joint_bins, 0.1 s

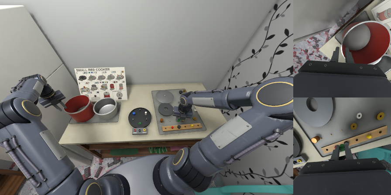R joints 49 13 34 124 -39 46 36, 332 -325 892, 0 0 -100, -41 -91 0, 17. L joints 10 45 -19 51 -6 78 12, 578 438 965, -1 0 -100, 55 -83 0, 18. Torso joints 492. Base. Head -14 47. Camera 50 -20 1506, 66 -17 -74, -25 -97 0

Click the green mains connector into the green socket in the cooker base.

113 135 131 128 122 132 137 1 128 128 128 128 128 128 128 43 128 128 128 128 128 128
